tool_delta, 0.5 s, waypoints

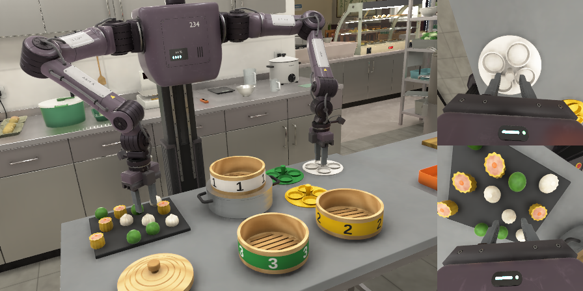R -263 506 967, 0 100 0, 61 0 79, 48. L 355 545 1305, 0 100 0, 21 0 -98, 40. Base. Camera 584, -3 33 94, 100 8 0

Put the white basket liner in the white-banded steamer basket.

R500500500 L500499502500500500460 B500500500
